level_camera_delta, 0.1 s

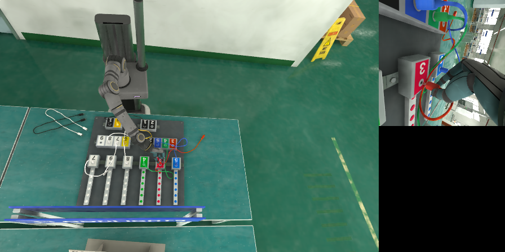R 15 1291 418, 22 69 -69, 93 6 35, 3, tips 14 28 105, 13 49 106, 6 38 52. Base. Camera 1366, 13 88 46, 99 -15 0

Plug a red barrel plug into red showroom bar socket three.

R500503500500500500498t500508498i501492498m500500500 B500500500
